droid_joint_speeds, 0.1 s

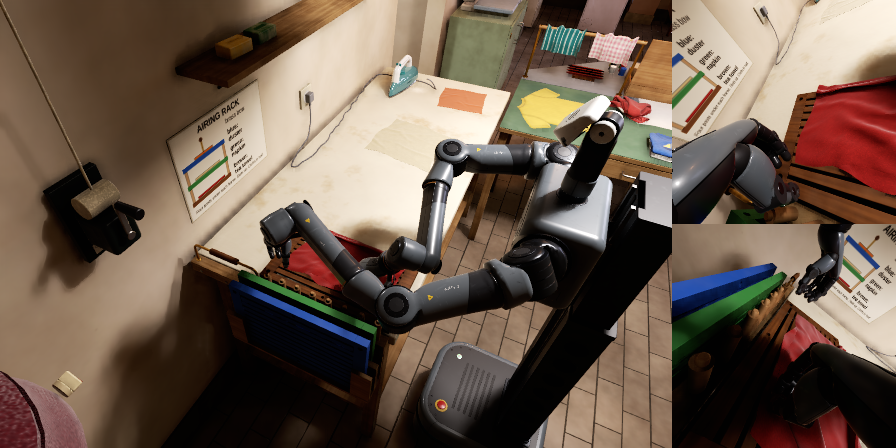R joints 91 5 -91 93 55 -85 115, 451 223 895, -7 0 -100, 100 -6 -7, 9, tips 16 34 124, 24 57 126, 6 62 126, -14 62 123. L joints 57 51 -38 72 80 -73 -22, 700 274 952, -9 8 -99, -71 69 12, 30, tips 17 -23 124, 26 -70 125, 6 -70 124, -15 -71 121. Torso joints 631. Base. Camera 169 935 1885, 35 -64 -69, -88 -48 0

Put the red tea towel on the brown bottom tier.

[-0.01, 0.01, 0.00, 0.05, -0.01, -0.03, 0.04, 0.68, 0.000, 0.000, 0.000, 0.000, 0.000, 0.000, 0.000, 0.014, -0.003, 0.000, 0.000, 0.000, 0.00, 0.00, 0.00, 0.01, 0.00, 0.00, 0.00, 0.68, 0.000, 0.000, 0.000, 0.000, 0.000, 0.000, 0.000, 0.000, 0.000, 0.000, 0.000, 0.000, 0.000, 0.000, 0.000, 0.00]
